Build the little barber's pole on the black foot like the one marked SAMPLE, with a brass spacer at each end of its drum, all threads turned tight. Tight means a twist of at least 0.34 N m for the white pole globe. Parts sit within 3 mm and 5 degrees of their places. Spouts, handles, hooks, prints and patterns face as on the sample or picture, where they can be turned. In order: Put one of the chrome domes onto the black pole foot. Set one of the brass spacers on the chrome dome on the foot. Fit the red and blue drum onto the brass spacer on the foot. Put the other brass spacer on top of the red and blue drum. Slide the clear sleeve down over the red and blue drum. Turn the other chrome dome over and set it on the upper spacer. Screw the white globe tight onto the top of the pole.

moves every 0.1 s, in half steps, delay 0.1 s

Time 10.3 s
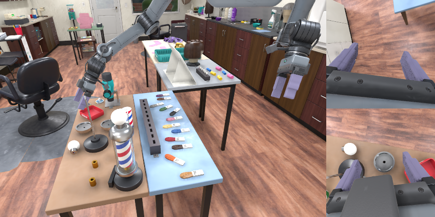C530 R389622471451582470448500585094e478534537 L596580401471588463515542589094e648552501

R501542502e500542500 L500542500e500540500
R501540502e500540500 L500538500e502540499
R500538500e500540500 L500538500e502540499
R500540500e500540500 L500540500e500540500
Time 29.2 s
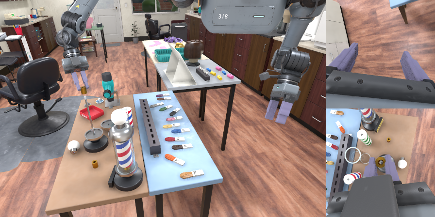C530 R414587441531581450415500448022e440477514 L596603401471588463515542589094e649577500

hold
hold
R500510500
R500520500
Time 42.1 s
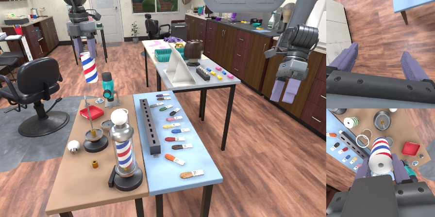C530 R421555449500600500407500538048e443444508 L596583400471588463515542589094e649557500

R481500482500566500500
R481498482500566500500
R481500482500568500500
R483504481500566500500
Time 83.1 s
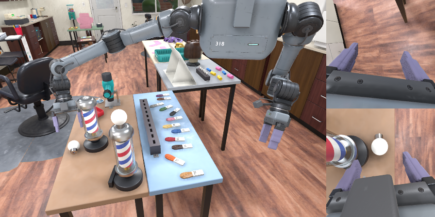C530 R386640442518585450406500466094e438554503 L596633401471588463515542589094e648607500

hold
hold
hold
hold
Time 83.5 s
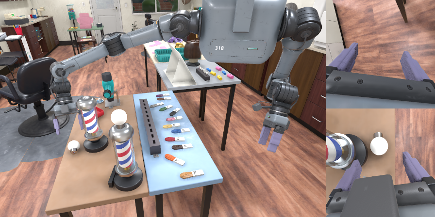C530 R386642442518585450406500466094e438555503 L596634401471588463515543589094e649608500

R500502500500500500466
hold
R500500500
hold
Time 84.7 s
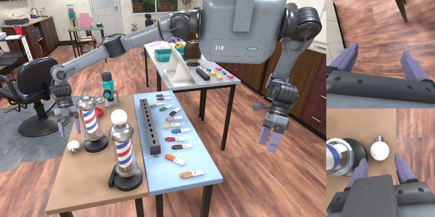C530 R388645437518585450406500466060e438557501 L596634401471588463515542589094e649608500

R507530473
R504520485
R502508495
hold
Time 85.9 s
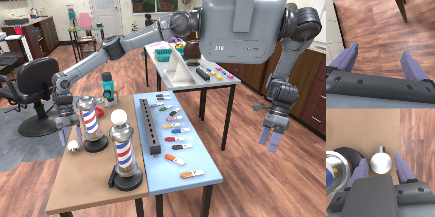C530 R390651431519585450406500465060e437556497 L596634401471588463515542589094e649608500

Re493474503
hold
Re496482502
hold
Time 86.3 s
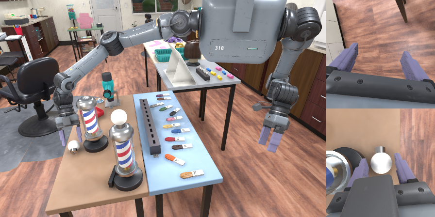C530 R390651431519585450406500465060e436552498 L596634401471588463515542589094e649608500

Re495482498
hold
hold
hold
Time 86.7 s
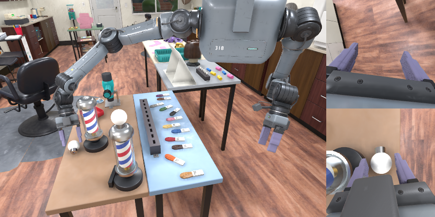C530 R390651431519585450406500465060e435548498 L596634401471588463515542589094e649608500

hold
hold
R500508500500502500500
R501516502
R501518502
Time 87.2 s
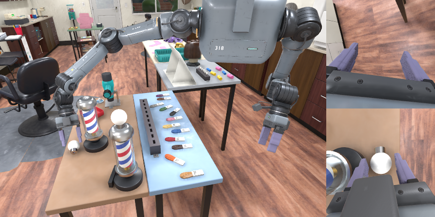C530 R390652431518585450406500466060e436549498 L596634401471588463515542589094e649608500

R500516500
R499516498
R499516498
R500510500
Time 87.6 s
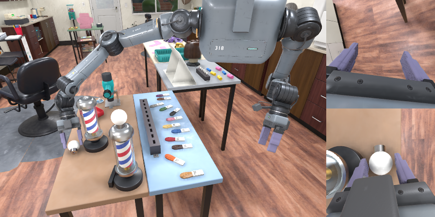C530 R390655431518585450406500466060e436552496 L596634401471588463515542589094e649608500

hold
hold
hold
R500500500502500499485
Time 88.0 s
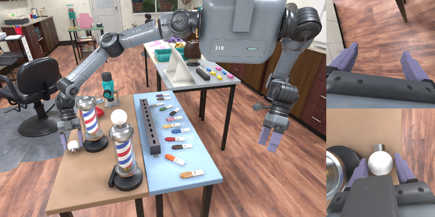C530 R390657431518585450406500466060e436553496 L596634401471588463515542589094e649608500

hold
R499500498500500500500
hold
hold
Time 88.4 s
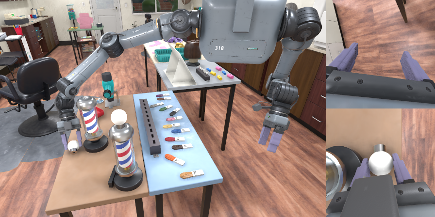C530 R390657431518585451406500466050e436553495 L596634401471588463515542589094e649608500

hold
R500494500
R498472501
R496444502502500504500
R489416505503498507500
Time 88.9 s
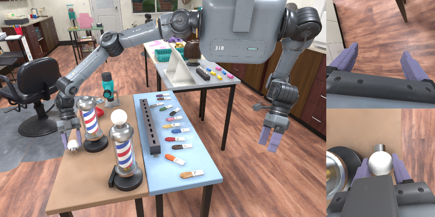C530 R390654431518585451406500466050e436551496 L596634401471588463515542589094e649608500

R486398508503496512500
R484392509505496515500
R484394507505496515500
R483394506507494515500
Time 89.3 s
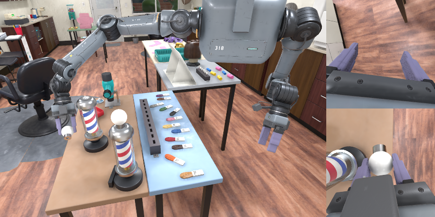C530 R387634433511588453407493464050e434532505 L596634401471588463515542589094e649608500

R486394508509492516500
R491394510513488518500
R499396512520484520500
R506396513528478523500
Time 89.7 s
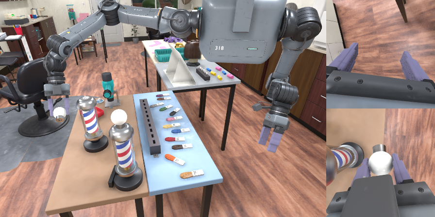C530 R384610434502591460411483457050e437517510 L596634401471588463515542589094e649608500

R515398515534470527500
R527412516538464531500e519430485
R540432515540460535500
R550456513539456537500
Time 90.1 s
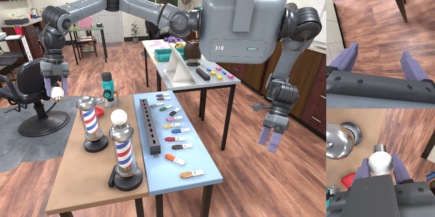C530 R388587438485598484430478432050e442498508 L596634401471588463515542589094e649608500

R553476511537456538500
R557490510535456539500
R558494507535456539500
R559496504533456540500
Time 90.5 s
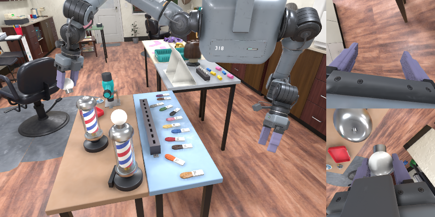C530 R399582440462592500459483410050e446489505 L596634401471588463515542589094e649608500

R557500505532458538500
R543514503523470527500
R524528500513484514500
R509522500504494505500
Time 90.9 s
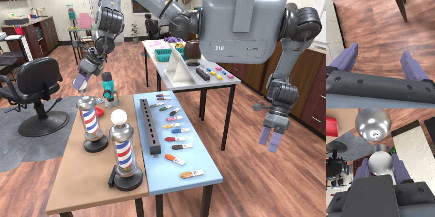C530 R410582441437578504490497400050e449482495 L596634401472588463515542589094e649608500

R503508501501498502500
hold
hold
R499506498
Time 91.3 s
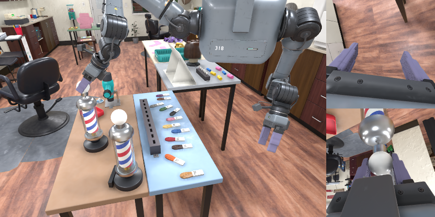C530 R412585442435576504494499400050e448483492 L596634401471588463515542589094e649608500

R497514499
R499516498
R500514500
R501510497
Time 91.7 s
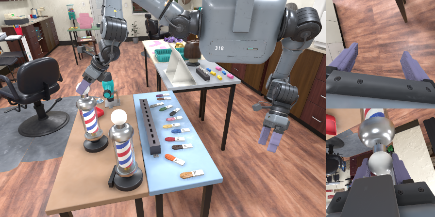C530 R411587442435576504493500400050e447484491 L596634401471588463515542589094e649608500

hold
hold
hold
R499502498497500499520
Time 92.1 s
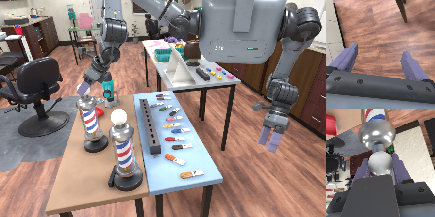C530 R412588442435576505494501400050e447485490 L596634401471588463515542589094e649608500

hold
hold
hold
R500502500
hold
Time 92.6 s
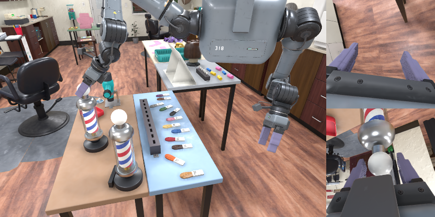C530 R411588441435576504494500400070e447485490 L596634401471588463515542589094e649608500

R500496500
R500478500
R500454500
R500430500e530458528
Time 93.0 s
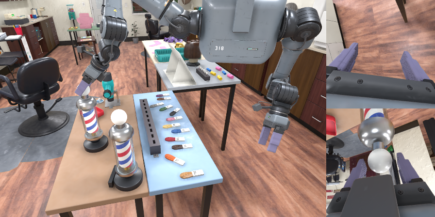C530 R412585441435576504494500400070e448484492 L596634401471588463515542589094e649608500

R500418500498500496500
R498430501498502481500
R499452503496506462500
R498476501495506450500
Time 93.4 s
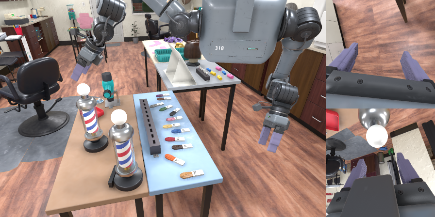C530 R411570442443582504492499400070e454477501 L596634401471588463515542589094e649608500

R500496500494506443500
R504518500494508442500
R510534498493506446500
R511538500495504459500
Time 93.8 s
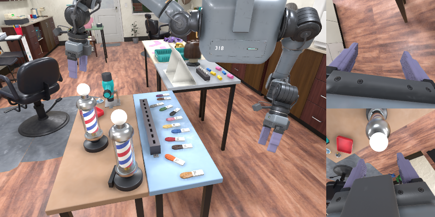C530 R412570442483598502487499401070e451482507 L596634401471588463515542589094e649608500

R506534499497504473500
R503520501499502487500
hold
R500500500
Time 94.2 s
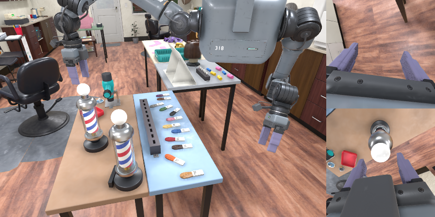C530 R413576442500600500485500401070e447488506 L596634401471588463515542589094e649608500

hold
R500504500
R500524500
R500546500
R500554500
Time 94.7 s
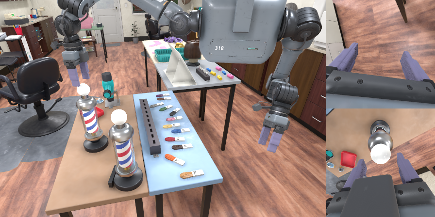C530 R413580442500600500485500401070e446489506 L596634401471588463515542589094e649608500

R500548500
R500542500
R500536500
R500520500
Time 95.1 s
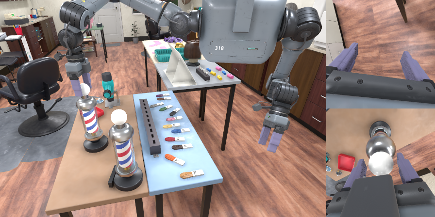C530 R413590442500600500485500401070e443494505 L596634401471588463515542589094e649608500

hold
hold
R500500500500500500475
hold
hold
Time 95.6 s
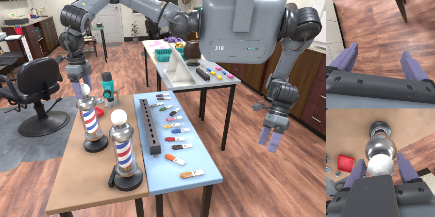C530 R413592442500600500485500401063e442495505 L596634401471588463515542589094e649608500

hold
hold
hold
R500500500500508500494
R501506502500546500500
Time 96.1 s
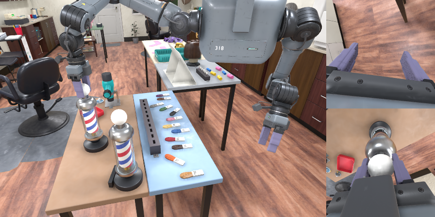C530 R413592441500600500485500401050e442496505 L596634401471588463515542589094e649608500

R502510504500588500500
R503514503500606500500e493520508
R504518505500610500500e496508502
R504518505500610500500e495512504
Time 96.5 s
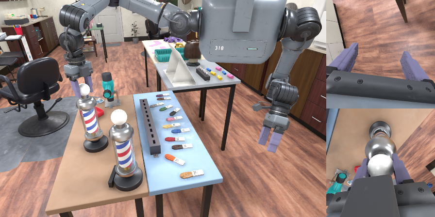C530 R413592441500600500428500430050e441499506 L595634400471588463515542589094e649608500

R504518505500610500500e497510503
R504518505500610500500e499506503
R504518505500610500500e500500500
R504518505500610500500e497508503
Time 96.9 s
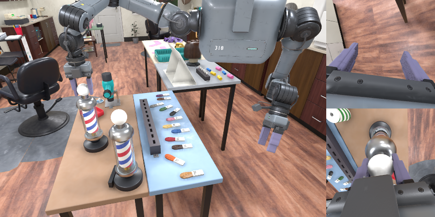C530 R413592441500600500400500495050e441499506 L595634400471588463515542589094e649608500

R504518505500610500500e498504501
R506518504500610500500e498508501
R504516505500610500500e494520505
R503510503502610499500e496508502
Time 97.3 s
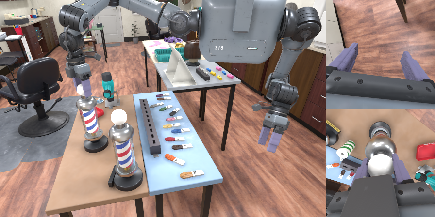C530 R413592441500600500429500570050e441499506 L595634400471588463515542589094e649608500

R501502502502604499500e499500498
R500500500500564500500
R500500500500522500500
hold
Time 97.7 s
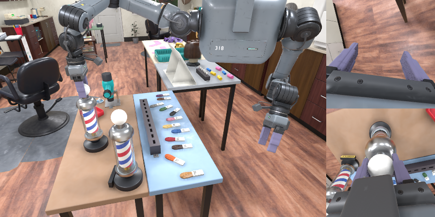C530 R413592441500600500489500599050e441500507 L596634401471588463515542589094e649608500

hold
R500500500500500500520
hold
hold
hold
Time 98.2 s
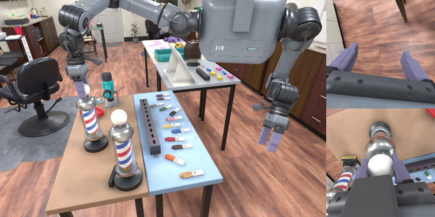C530 R413592441500600500491500600053e441500507 L596634401471588463515542589094e649608500

hold
hold
R500500500500476500500
R500500500500432500500
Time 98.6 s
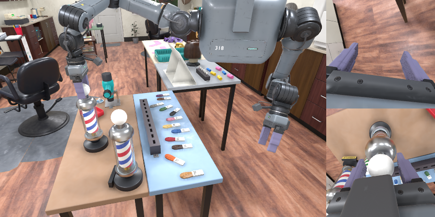C530 R413592441500600500491500600070e441500506 L596634401471588463515542589094e649608500

R501500502500400500500
R500500500500390500500e511468486
R500500500502390499500
R500500500500390500500
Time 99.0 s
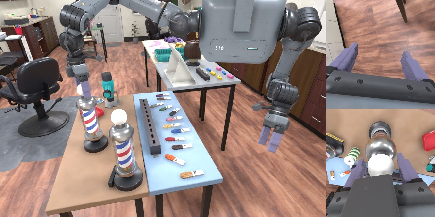C530 R413592441500600500432500573070e442496505 L596634401471588463515542589094e649608500

R500500500500390500500e515468485
R498500501500390500500
R500500500500390500500
R500500500500388500500e518468481
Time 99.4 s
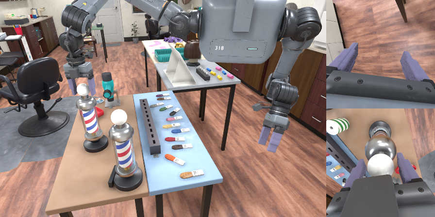C530 R413592442500600501400500499070e445489501 L596634401471588463515542589094e649608500

R500500500500388500500
R500498500500390500500
R500500500500390500500e518470477
R500500500500390500500
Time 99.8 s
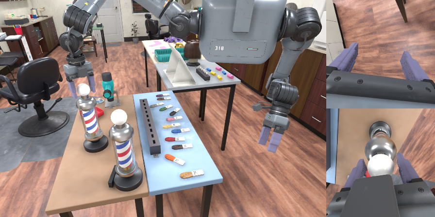C530 R413592442500600500435500424070e449482496 L596634401471588463515542589094e649608500

R500500500500390500500
R500500500500390500500
R500500500500390500500e510488489
R500500500499390498500e501500502
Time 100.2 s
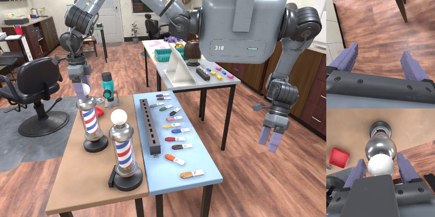C530 R413592441499600500523501403070e453476490 L596634401471588463515542589094e649608500

R500500500499390498500e498502505
R500500500498390501500e502498499
R500500500498390501500e500498500
R500500500500390500500e500500500
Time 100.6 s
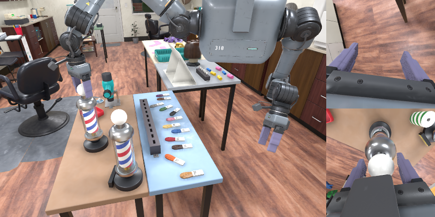C530 R413592442500600500582500443070e453476491 L596634401471588463515542589094e649608500

R499500498500390500500e501500497
R500500500500390500500e500502500
R500500500500390500500e498502501
R500500500500388500500e498500501
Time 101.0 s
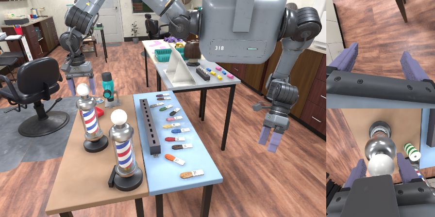C530 R413592442500600500597500523070e454476490 L596634401471588463515542589094e649608500

R500500500500390500500e498502501
R500500500500390500500
R500500500500390500500
R500500500500390500500
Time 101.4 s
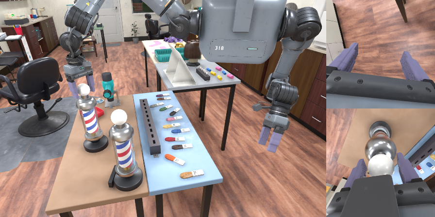C530 R413592442501600500538500592070e455474488 L596634401471588463515542589094e649608500

R500500500500414500500
R500500500500460500500
R500500500500490500500
hold
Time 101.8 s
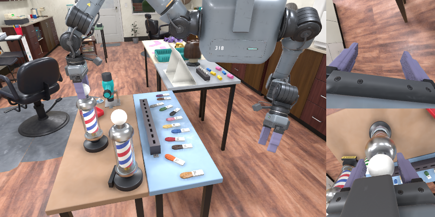C530 R413592441500600500490500599070e457472484 L596634401471588463515542589094e649608500

hold
R500500500500502500475
hold
hold
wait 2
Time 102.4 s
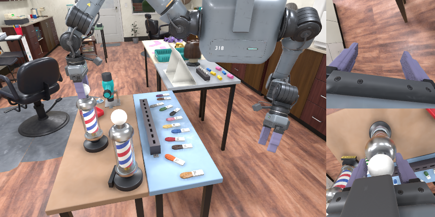C530 R413592441500600500490500599057e457472484 L596634401471588463515542589094e649608500

hold
hold
hold
R501502502500524500495
R503508501500568500500
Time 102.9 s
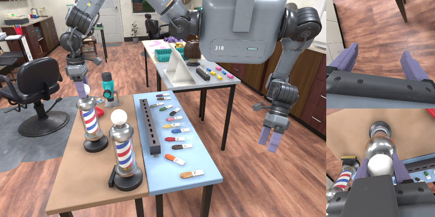C530 R413592441500600500492500600050e457472484 L596634401471588463515542589094e649608500

R503512503500600500500
R506516504500610500500
R506518504500612500500
R506518504500612500500
